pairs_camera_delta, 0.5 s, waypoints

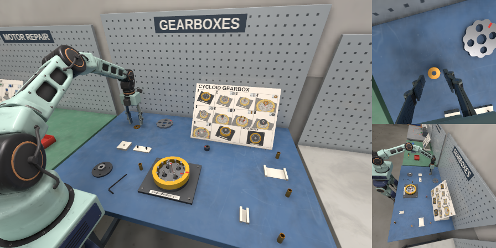R -307 -18 1039, 3 84 54, 97 10 -21, 58. Base. Camera 584, -3 -84 -54

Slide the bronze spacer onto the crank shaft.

position x=+1 y=+18 z=+12 | base forward=+0 left=+0 turn_left=+0.0
